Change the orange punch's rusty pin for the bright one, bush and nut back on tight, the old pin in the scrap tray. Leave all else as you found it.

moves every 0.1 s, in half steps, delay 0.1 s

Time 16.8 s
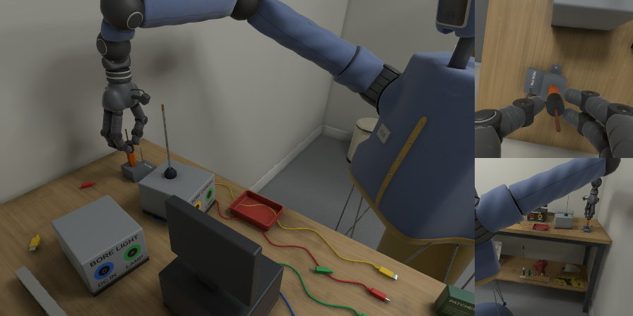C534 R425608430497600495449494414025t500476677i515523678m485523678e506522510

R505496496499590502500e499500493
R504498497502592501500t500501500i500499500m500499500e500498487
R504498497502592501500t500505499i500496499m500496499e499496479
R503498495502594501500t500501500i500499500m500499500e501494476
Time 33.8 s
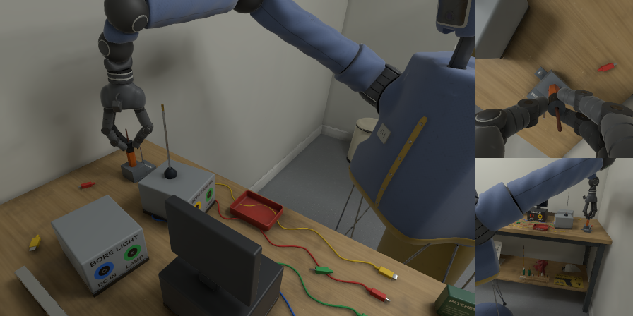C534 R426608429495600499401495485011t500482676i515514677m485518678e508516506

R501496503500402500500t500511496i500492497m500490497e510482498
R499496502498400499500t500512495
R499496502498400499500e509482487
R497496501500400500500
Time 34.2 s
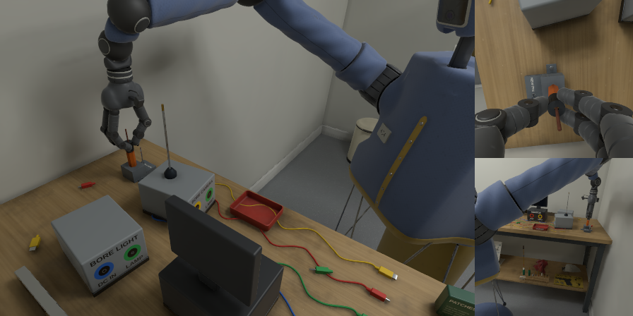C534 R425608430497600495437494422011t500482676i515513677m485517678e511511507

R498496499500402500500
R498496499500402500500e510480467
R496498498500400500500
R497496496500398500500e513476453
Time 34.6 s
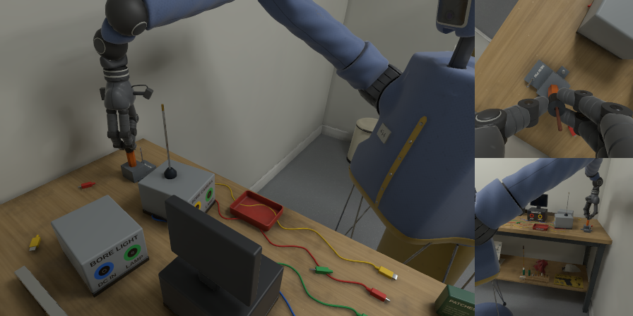C534 R425608430501600494507494400011t500483676i515513677m485517678e514506502

R498496495498396499500
R498498495498394499500
R500496496500396500500e520476440
R500496496500402500500
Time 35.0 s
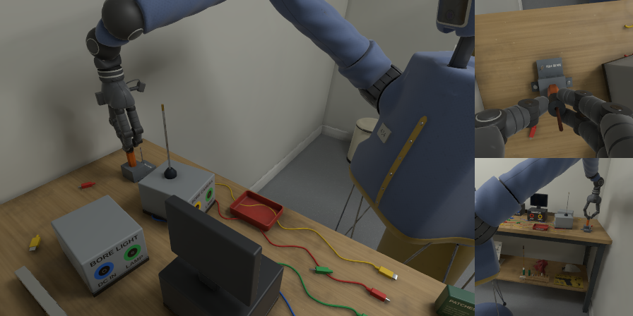C534 R424608430505600496575493434010t500483676i515513677m485517678e518500492

R501496494499408502500e505496460
R503498495499412502500m500489496e494510477
R502498496500414500500e490514479
R503498495500412500500e491512478
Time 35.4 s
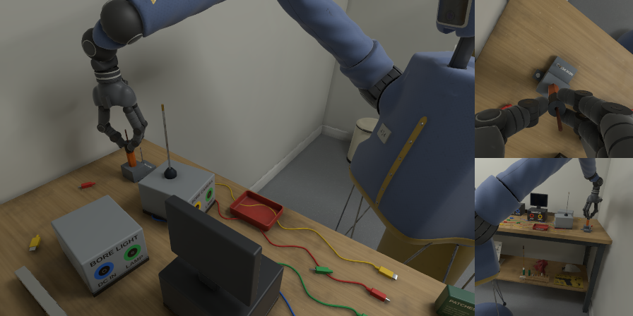C534 R424608429506600500600494497010t500483676i515513677m485517678e521497484

R504496493500410500500e495510479
R505496494500410500500e497508480
R505498494500406500500e498506483
R506496496500404500500e499502488
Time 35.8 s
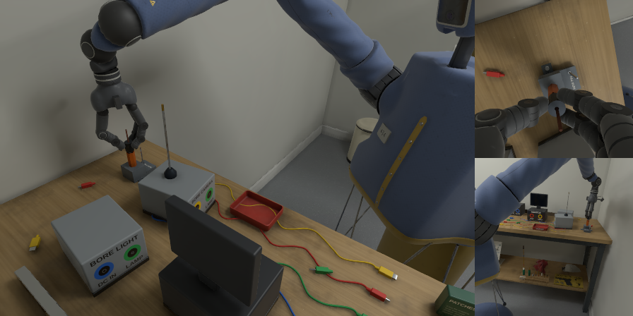C534 R424608428505600503579494561010t500483676i515513677m485517678e521497481

R506496496500402500500e502500492
R506498496500400500500e502498496
R507496499500400500500e503496499
R507496499500398500500e504494506
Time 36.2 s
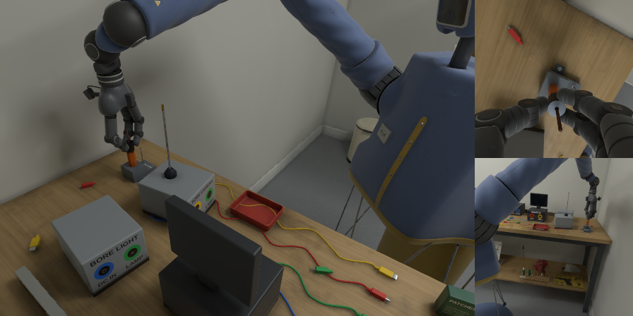C534 R425608428501600506517494598010t500483676i515513677m485517678e522495480

R506498501498396499500e503494511
R506498501498412499500e502496510
R504498500500454500500
R504496497500486500500
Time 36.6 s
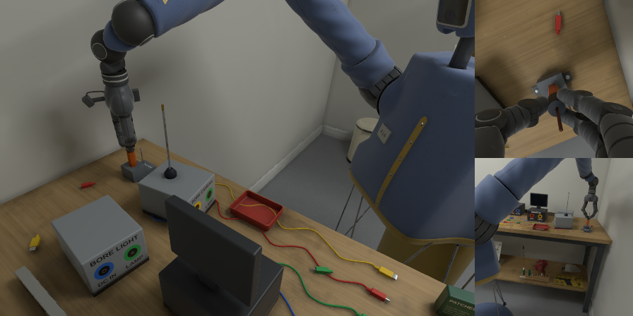C534 R425608428497600505452494587010t500483676i515513677m485517678e525493482

hold
hold
Rt500507498i500496499m500493498
Rt500501500i500499500m500499500
Rt500499500i500501500m500501500
Rt500498500i500502500m500502500
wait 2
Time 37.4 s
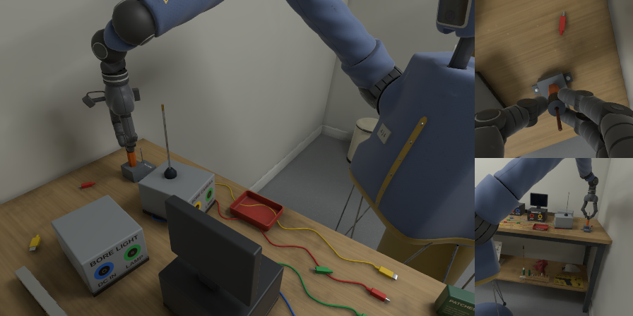C534 R425607428497600505450494587014t500481676i515515678m485519678e525492482

R503498499502518501500t500497500i500504500m500503500
R501498498502564501500
R497498496500602500500i500504500
R496500498500616500500t500500499
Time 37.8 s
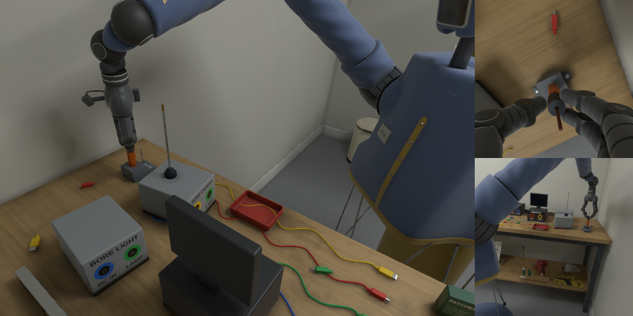C534 R425607428498600506470494595019t500478676i515518678m485521678e523494482

R498498499502618501500i500503500
R500496500502616501500t500499500
R502496501502614501500t500498501
R502498501502608501500i500501500
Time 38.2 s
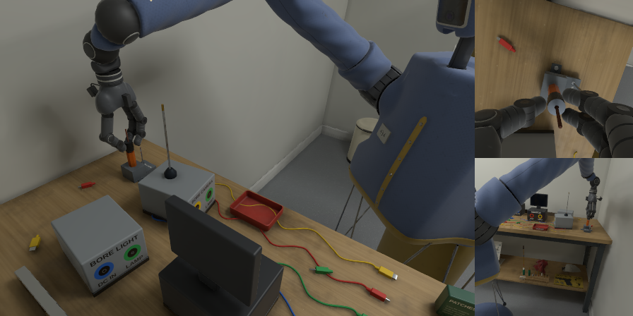C534 R424607428503600505554494584022t500478675i515521678m485522678e516503486

R500500500500606500500
R502498501500602500500
R501498503500602500500i500501500
R504498502502598501500
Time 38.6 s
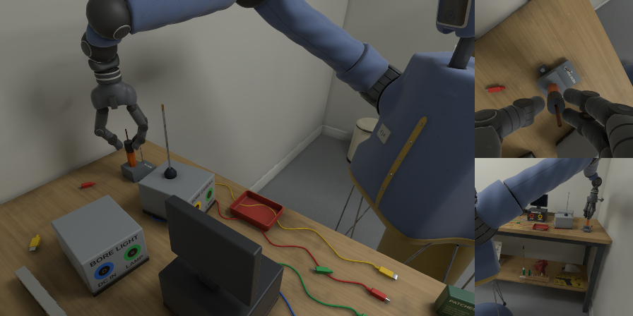C534 R424607429506600501598494519024t500476676i515522678m485522678e510512492

R504498500501592498500
R505498498500590500500e486524522
R504498502502590501500
R506496501500590500500e493516523
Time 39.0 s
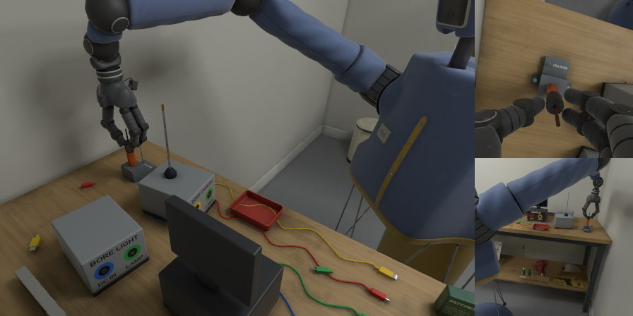C534 R424608429505600497586494449024t500476676i515523678m485522678e507517499

R504498500500590500500
R504496500500592500500e493516521
R505498498500592500500
R505496498501590503500e495512518
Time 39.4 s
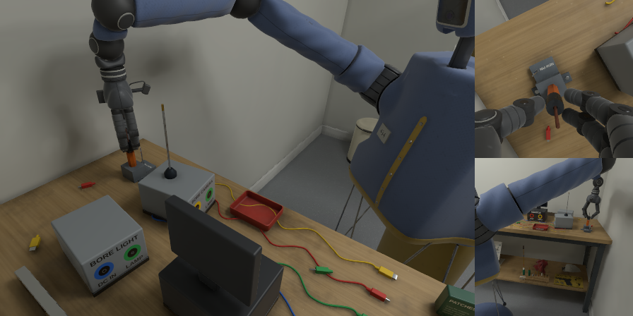C534 R424607430503600494534494406024t500476676i515523678m485523678e506520505

R505498498502592501500e498508512
R506496496500592500500e498508508
R506498496500590500500e497508505
R505498498500592500500e497506501
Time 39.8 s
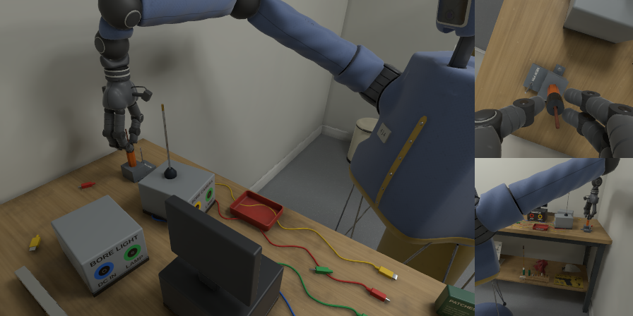C534 R425607429498600494467494406024t500476676i515523678m485523678e506521509

R504496497499592502500e496504498
R504498497501590503500e497502492
R505498496502592501500t500502500i500498500m500498500e499498484
R505498496500592500500t500503499m500497499e499496479
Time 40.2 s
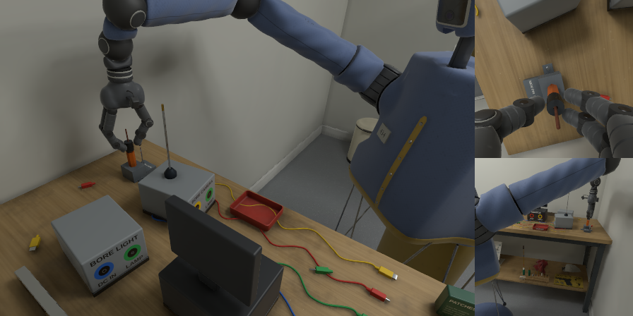C534 R425607429495600497415494448024t500476676i515523678m485523678e506521510

R503496495500592500500t500502500m500498500e500494478
R503496495502574501500t500504500i500496500m500495500e501498480
R504496497502536501500
Rt500504500i500496500m500495500
